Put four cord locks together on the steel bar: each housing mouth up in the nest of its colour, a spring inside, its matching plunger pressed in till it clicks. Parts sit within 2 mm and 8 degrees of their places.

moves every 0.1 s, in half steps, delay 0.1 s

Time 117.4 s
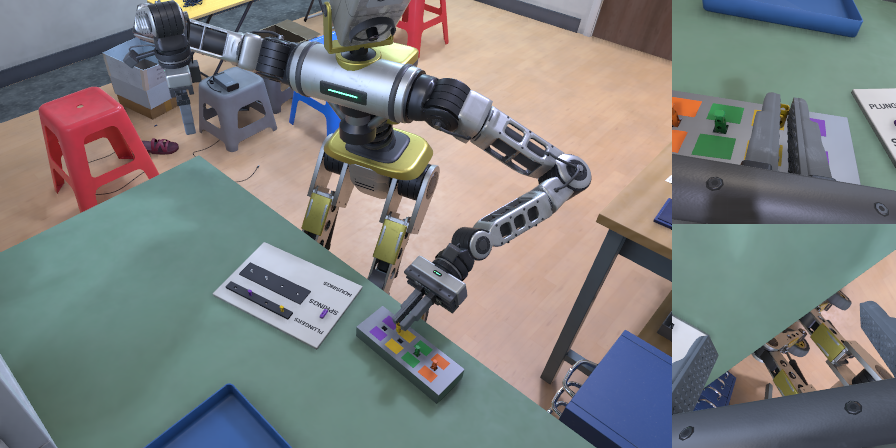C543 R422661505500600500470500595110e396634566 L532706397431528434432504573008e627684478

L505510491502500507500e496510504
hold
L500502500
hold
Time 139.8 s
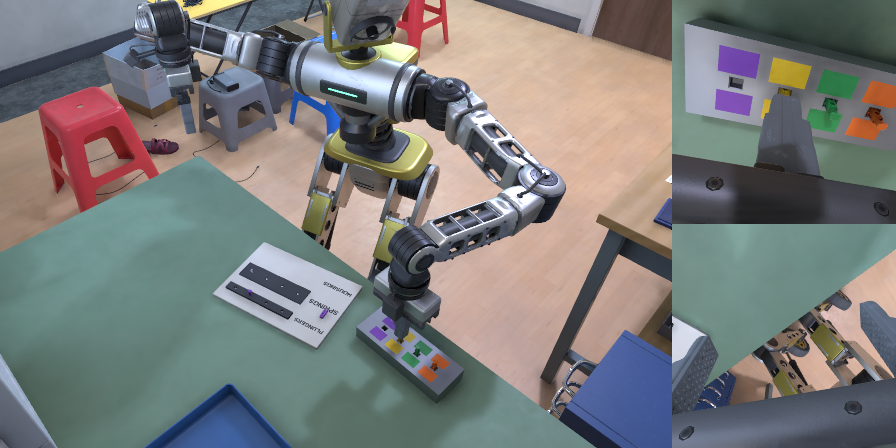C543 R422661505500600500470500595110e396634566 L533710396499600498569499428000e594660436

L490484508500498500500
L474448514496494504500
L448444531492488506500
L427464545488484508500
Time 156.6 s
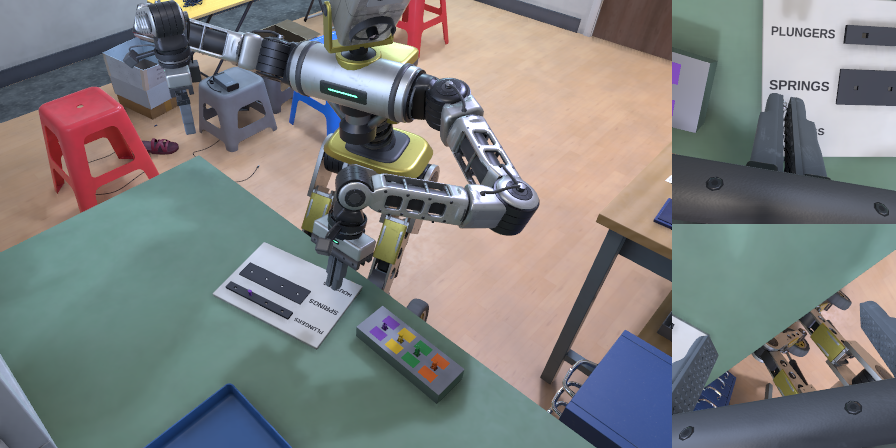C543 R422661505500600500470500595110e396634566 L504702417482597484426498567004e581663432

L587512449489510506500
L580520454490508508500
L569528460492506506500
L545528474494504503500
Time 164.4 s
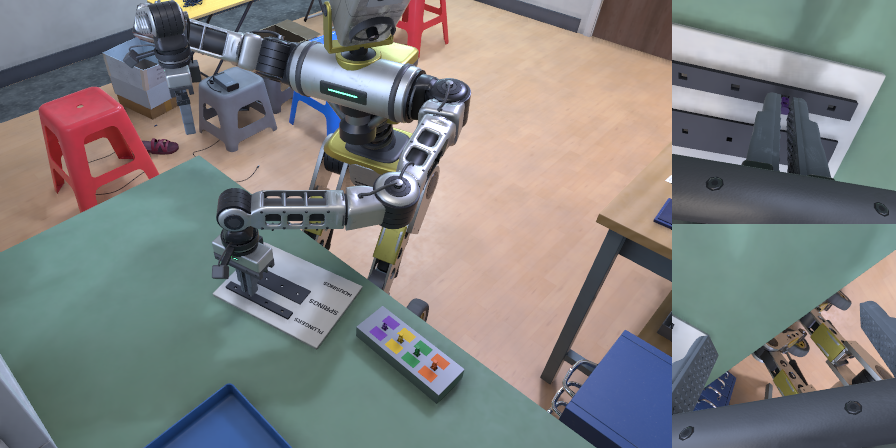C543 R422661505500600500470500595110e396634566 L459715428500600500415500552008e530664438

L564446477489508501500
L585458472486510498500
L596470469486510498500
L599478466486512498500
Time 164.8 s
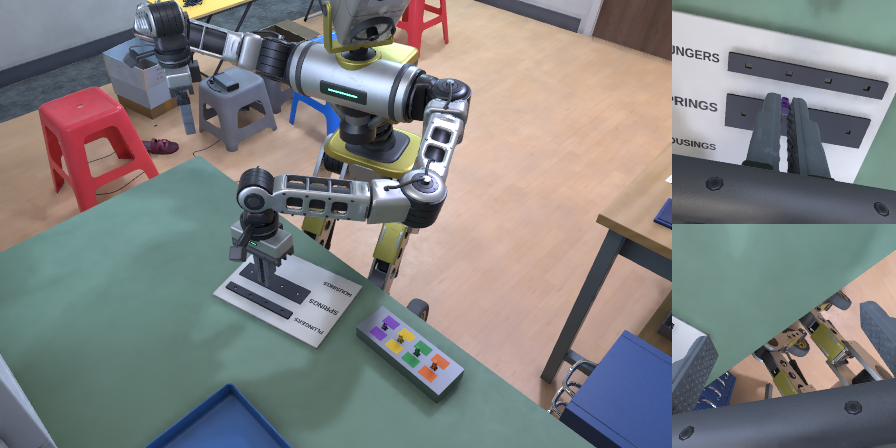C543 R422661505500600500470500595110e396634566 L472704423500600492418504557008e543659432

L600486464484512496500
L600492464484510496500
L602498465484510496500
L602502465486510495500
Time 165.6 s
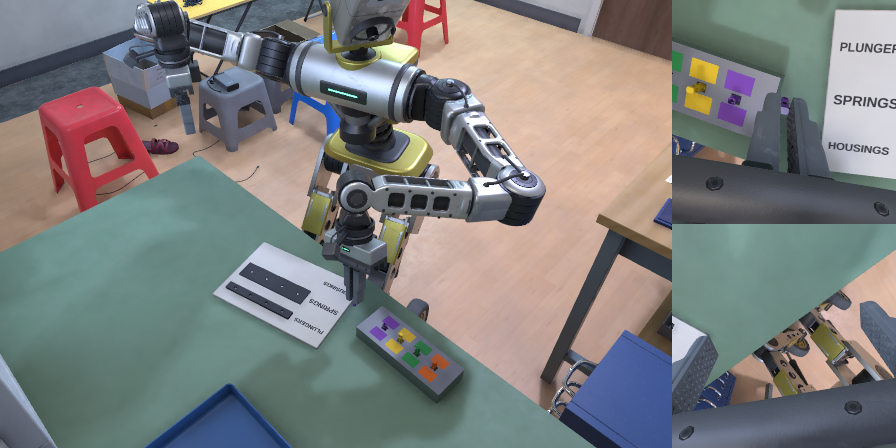C543 R422661505500600500470500595110e396634566 L515701408501595470428522566008e585658432

L549528482491504498500
L525524490
L508514497
hold
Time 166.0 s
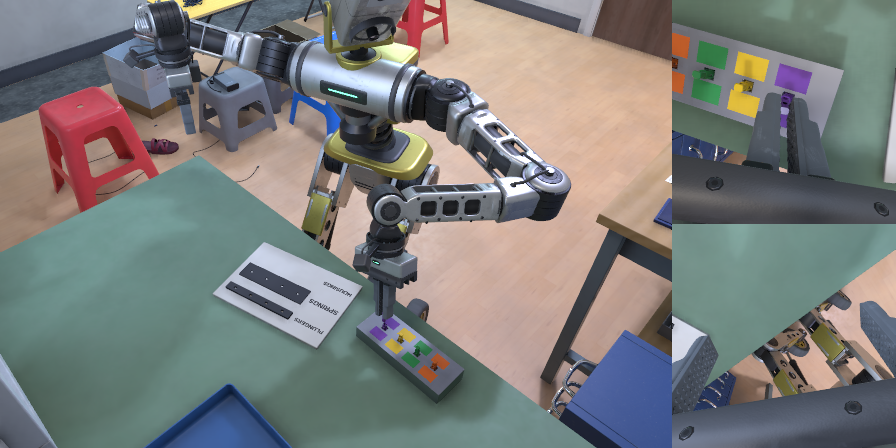C543 R422661505500600500470500595110e396634566 L526707404501593464431527567008e596659437

hold
hold
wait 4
L500502500499500499500
L500506500
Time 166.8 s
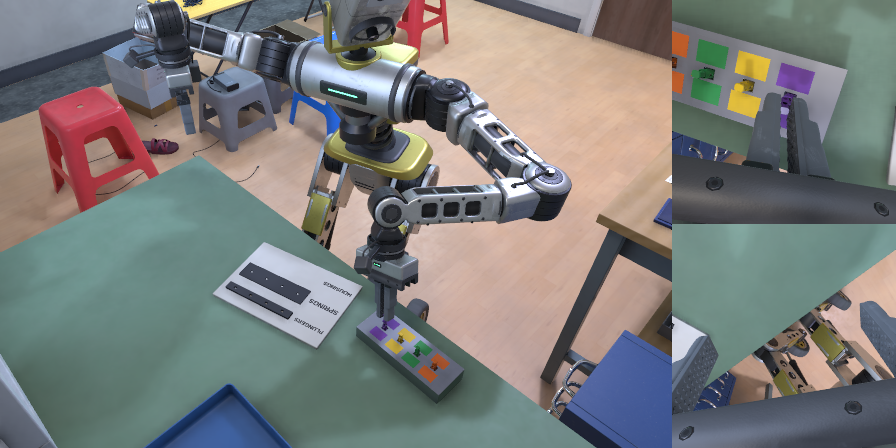C543 R422661505500600500470500595110e396634566 L526708404501593464431527567008e597660437

L500508500499500499500
L500506500
L500504503
L500502506
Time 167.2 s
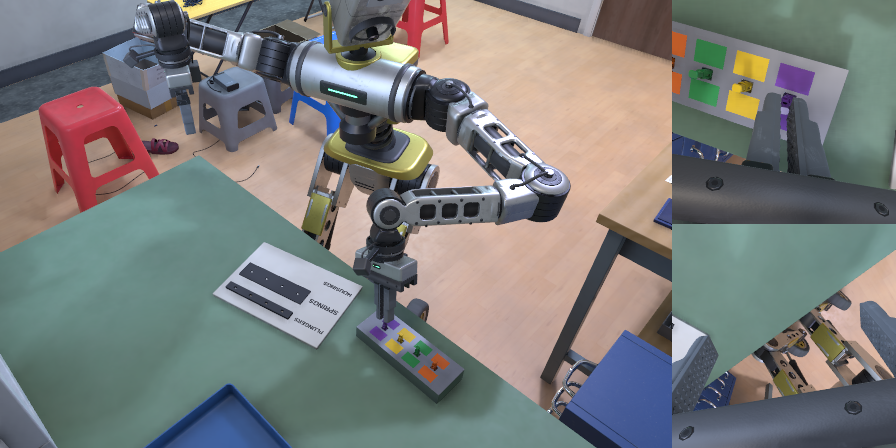C543 R422661505500600500470500595110e396634566 L526709404502593463431528567008e596660437

hold
L500502503503500500500
L500502500508500500500
L499500499517500499500
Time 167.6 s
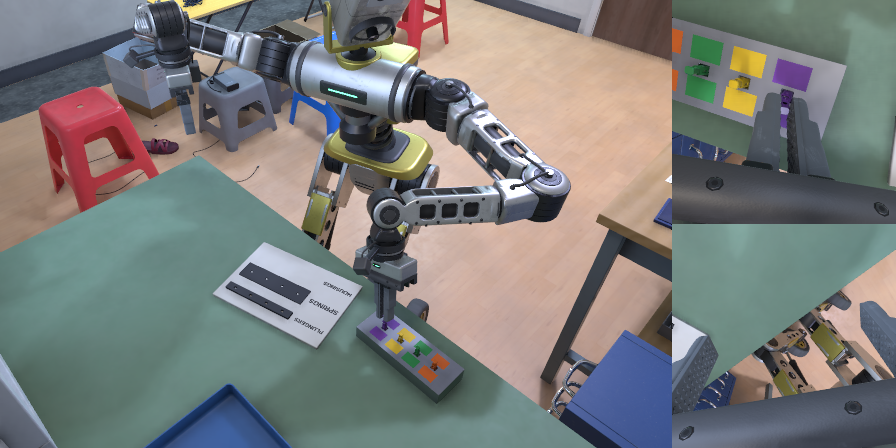C543 R422661505500600500470500595110e396634566 L526709405502593464431527567008e596660437

L500500497523500499500
L500500497524500500500
L500500497524500500500
L500502494524500500500
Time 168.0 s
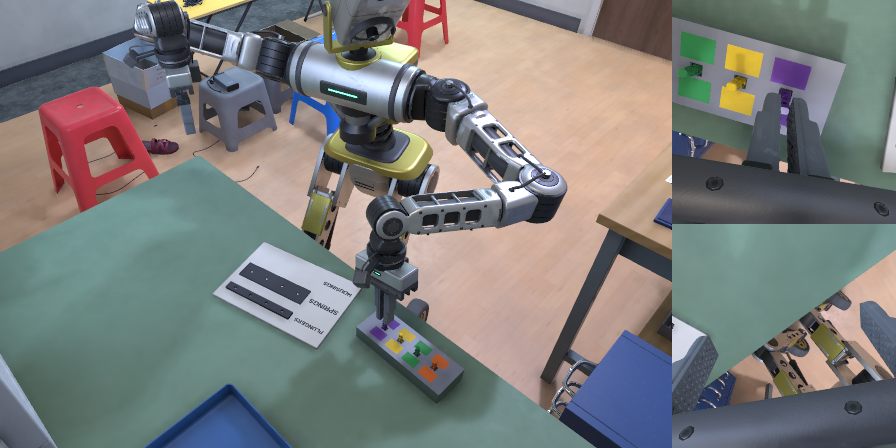C543 R422661505500600500470500595110e396634566 L526710404502598480431516571008e594660436

L500502494524500500500
L500502497523500499500
hold
L501500499
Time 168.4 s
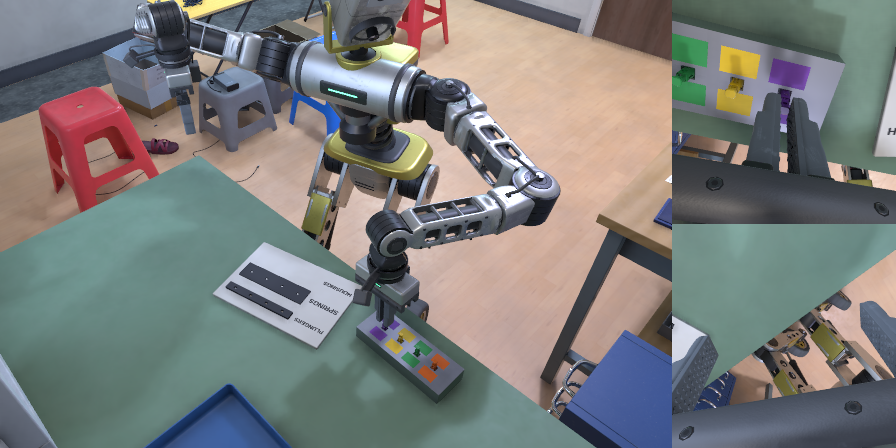C543 R422661505500600500470500595110e396634566 L526710403503600497431504573008e591660434

L500500500500500500500
hold
L500502500
L500504500
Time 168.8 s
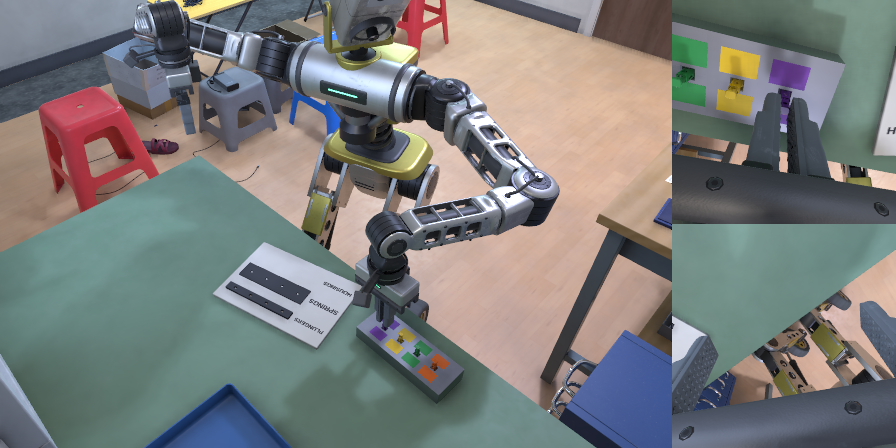C543 R422661505500600500470500595110e396634566 L526710403503600497431504573008e590660434

L500506500500500500510
L500506500500500500507
hold
hold
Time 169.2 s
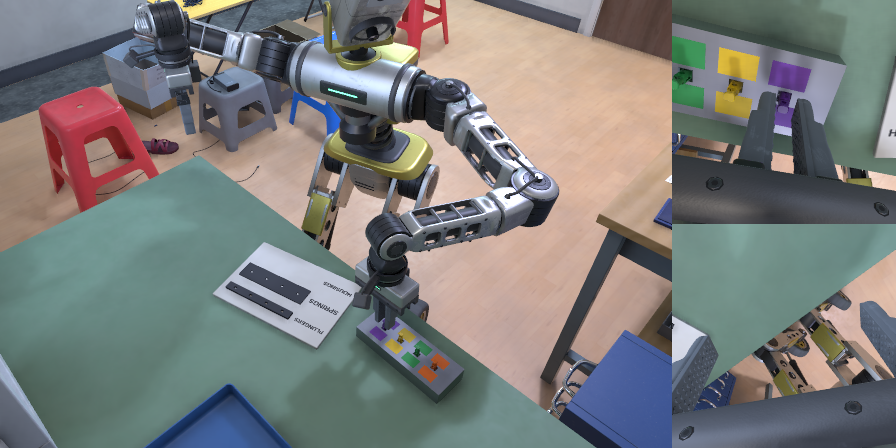C543 R422661505500600500470500595110e396634566 L526711403503600497431504573015e590661434

hold
L500496500501500501500
L500492500503500503500
L500490500504500504500
L500490500504500504500
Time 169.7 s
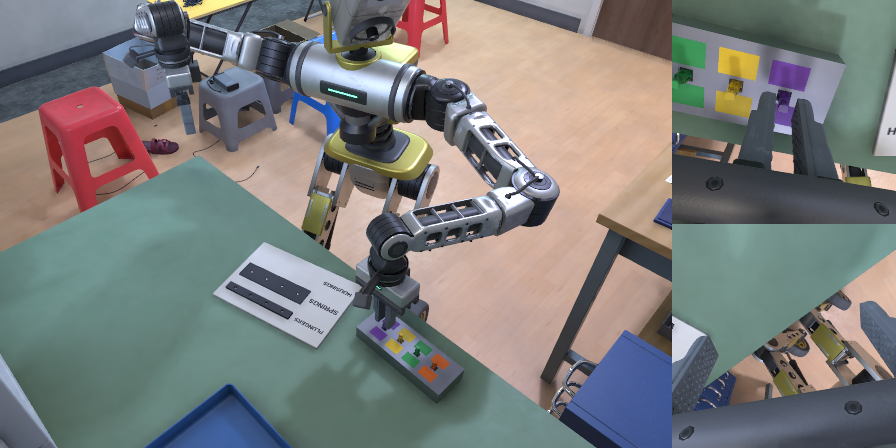C543 R422661505500600500470500595110e396634566 L526710403502600498431503573015e591660434

hold
hold
hold
L500500500500500500486
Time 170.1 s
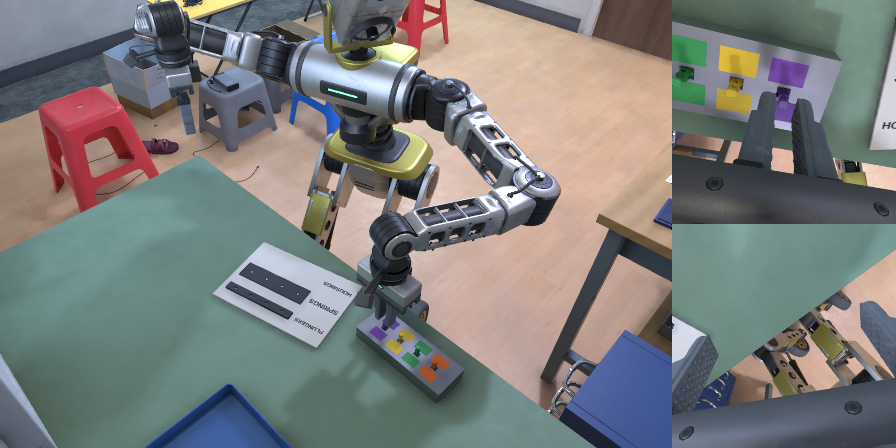C543 R422661505500600500470500595110e396634566 L526709403500600500431500573015e591660434

hold
hold
hold
L501502501
L501508501
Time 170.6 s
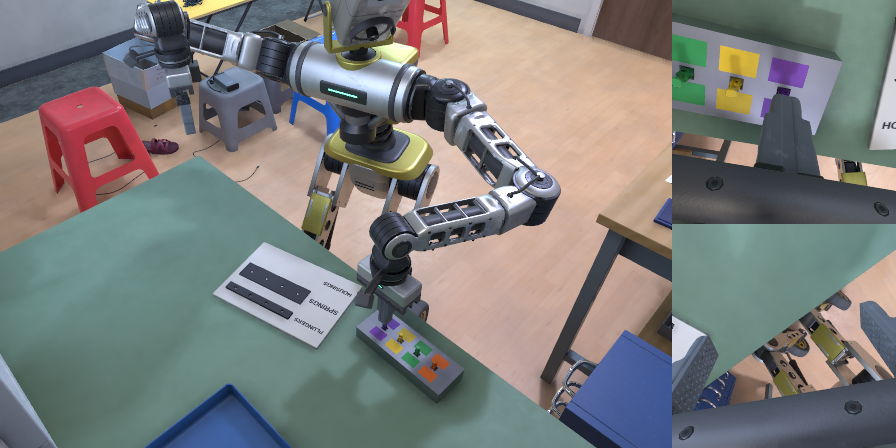C543 R422661505500600500470500595110e396634566 L526709403500600500431500573000e591660434

L500512500
L500514500
L500518500
L501524499
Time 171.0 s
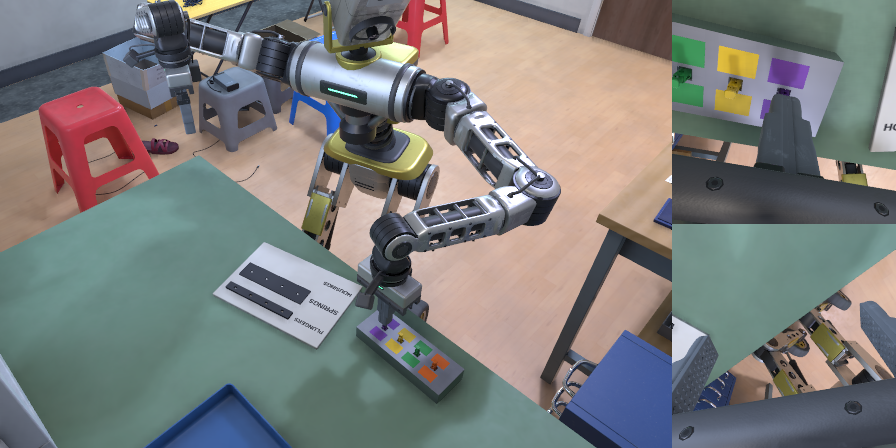C543 R422661505500600500470500595110e396634566 L526710404500600500431500573000e591661435

L501528499
L501532499
L501534499
hold
hold
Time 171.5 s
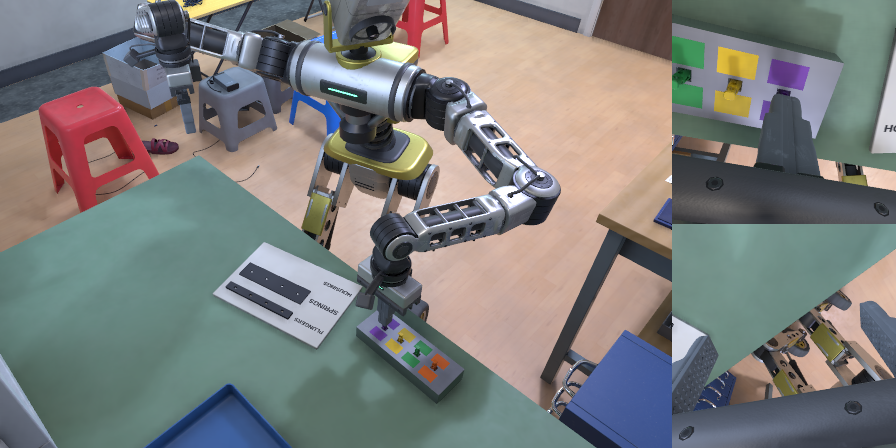C543 R423661505500600500470500595110e396634566 L526710404499600499431500573000e591661435

L501522499
L500504500501500499540
L501470501501500499540
L503432508500500500540
L508404524499500501519
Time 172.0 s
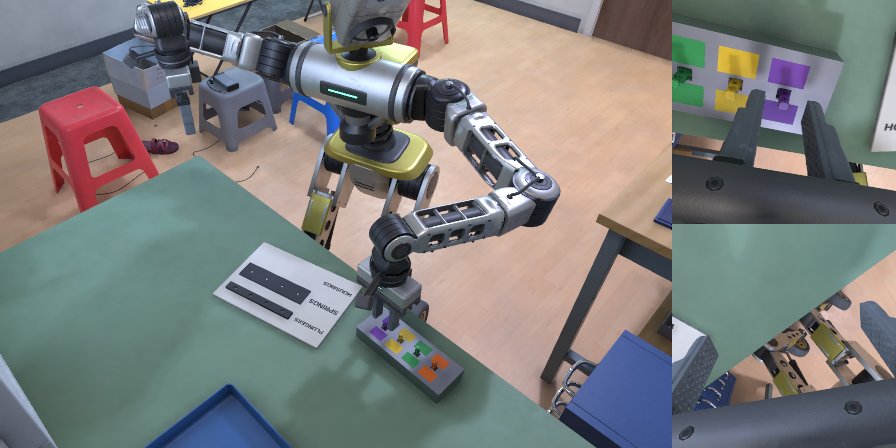C543 R422662504500600500470500595110e396634566 L526708404500600500431500573041e591660434

L515402538e517460505
L518414549
L519428553
L515452543e516474509
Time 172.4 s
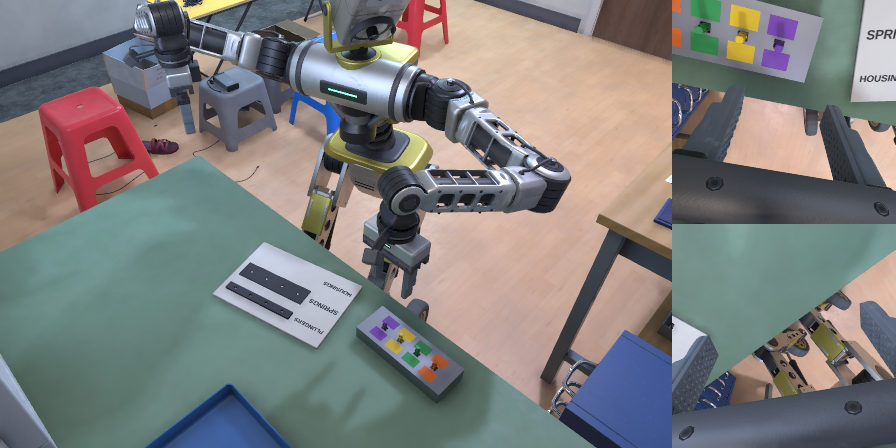C543 R422661505500600500470500595110e396634566 L529688411499600499431500573060e594653436

L510472528e512472508
L505488515
L502496504
hold
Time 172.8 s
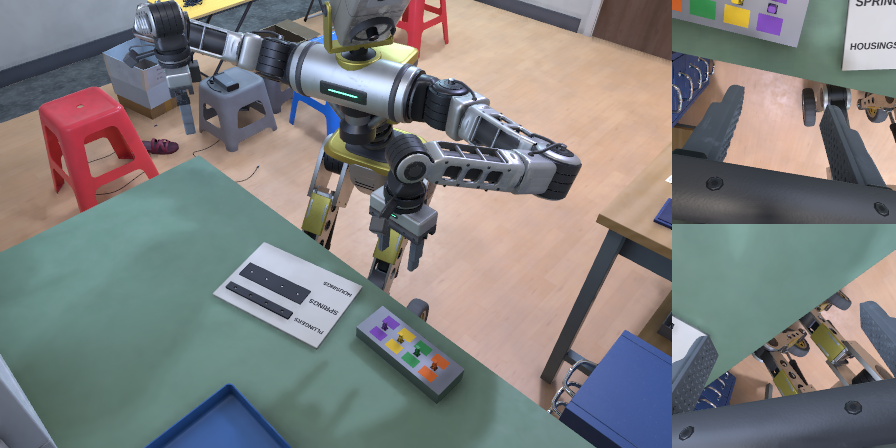C543 R422661505500600500470500595110e396634566 L531681418500600499431500573060e598648437

hold
hold
hold
hold
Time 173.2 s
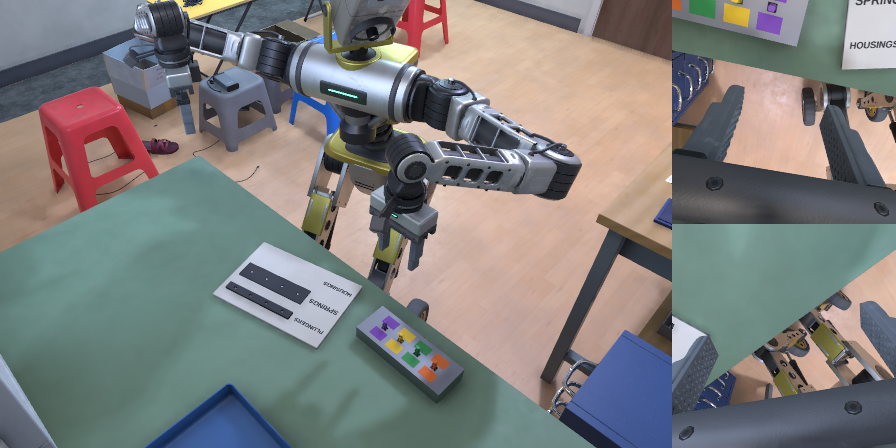C543 R422661505500600500470500595110e396634566 L531681418500600500431500573060e597648437

hold
hold
hold
hold
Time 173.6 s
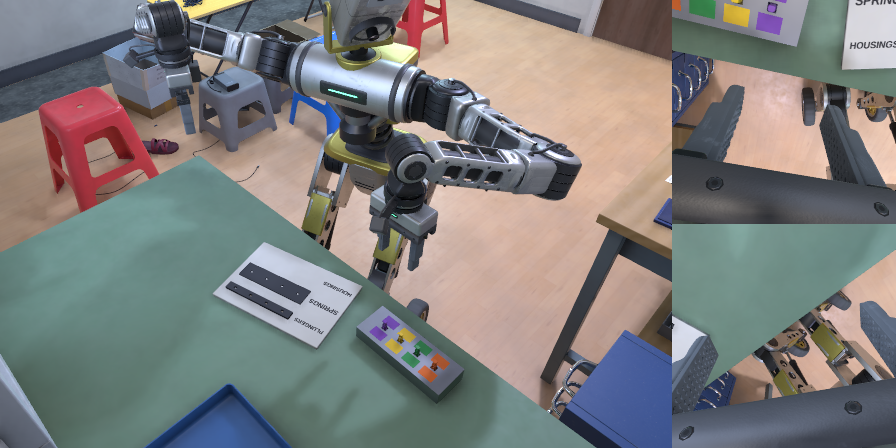C543 R422661505500600500470500595110e396634566 L531681417500600500431500573060e597648437

hold
hold
hold
hold
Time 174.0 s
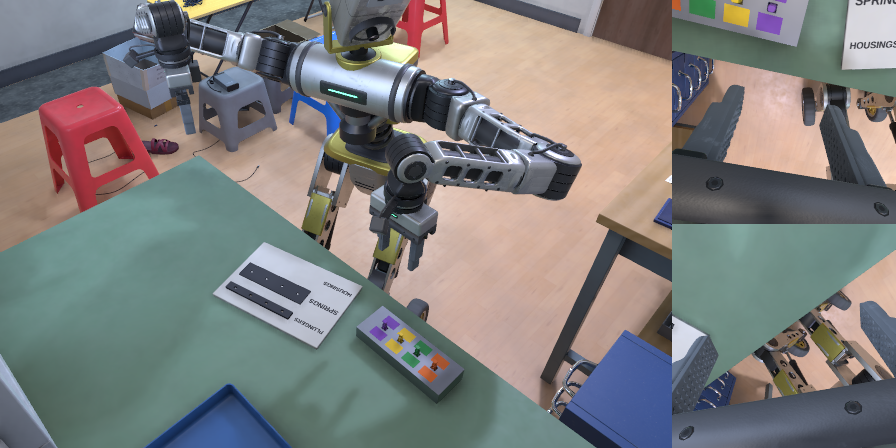C543 R422661505500600500470500595110e396634566 L531681417500600500431500573060e597648437

done
